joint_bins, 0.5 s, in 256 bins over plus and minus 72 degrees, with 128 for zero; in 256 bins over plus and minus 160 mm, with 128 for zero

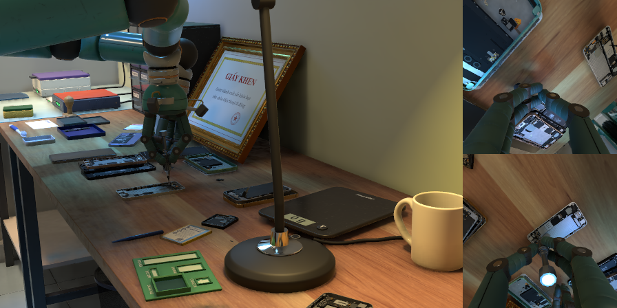R joints 121 53 -95 101 98 -73 -72, 504 -85 75, 1 0 -100, -81 59 -1, 4, tips 0 -10 145, 12 10 146, -12 12 146. L joints 104 39 -73 67 -78 90 -89, 549 66 34, -28 -12 -95, -70 -65 29, 0, tips 0 6 145, 12 -4 146, -12 -3 146. Torso joints 380. Base. Camera 71 -1256 391, 43 87 -25, 89 -45 -2

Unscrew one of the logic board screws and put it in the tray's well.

132 128 122 129 131 132 225 0 128 128 128 128 128 128 128 128 128 128 128 128 128 128 128 128 0 128 128 128 128 128 128 128 128 128 128 128 128 128
